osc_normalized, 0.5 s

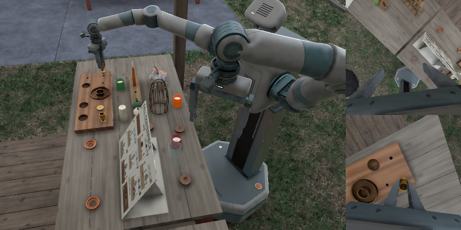R 552 -749 108, 0 0 -100, -84 -54 0, 26. L 581 319 521, 0 0 -100, 50 -87 -1, 128. Base. Camera 980 686 1065, -41 -59 -70, -83 55 2

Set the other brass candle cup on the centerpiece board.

[0.001, 0.006, -0.169, 0.000, 0.000, 0.000, 0.74, 0.000, 0.000, 0.000, 0.000, 0.000, 0.000, -1.00, 0.000, 0.000, 0.000]
